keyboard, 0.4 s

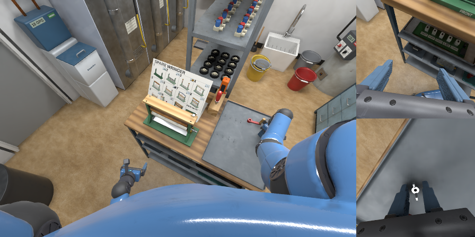R 549 869 399, 0 100 0, -92 0 -39, 30. L -238 861 202, 2 74 67, 99 8 -11, 94. Base. Camera 1748, 0 86 51, 100 0 0

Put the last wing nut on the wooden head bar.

R> x30
